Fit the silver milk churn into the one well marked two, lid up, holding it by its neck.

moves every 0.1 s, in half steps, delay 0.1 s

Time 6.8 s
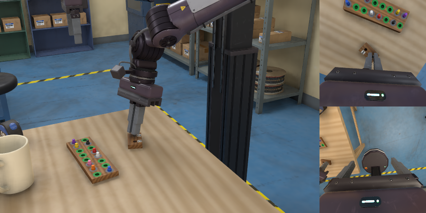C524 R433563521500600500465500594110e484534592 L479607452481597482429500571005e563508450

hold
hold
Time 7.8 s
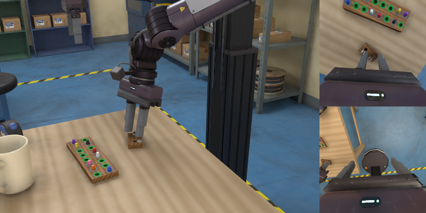C524 R433563521500600500465500594110e484534592 L479608452482597482429500571030e563509450

L500484502
L502468502e500486488
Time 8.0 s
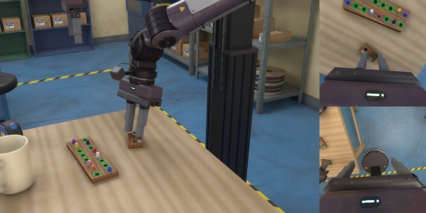C524 R433563521500600500465500594110e484534592 L479608452482597482429500571030e563509450

L502444500
L500424502
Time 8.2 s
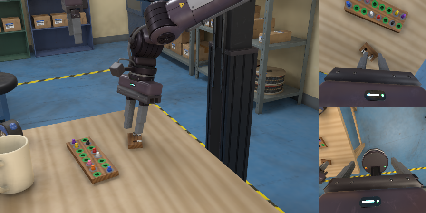C524 R433563521500600500465500594110e484534592 L479603452482597482429500571030e564506448

L502420502
L504428503
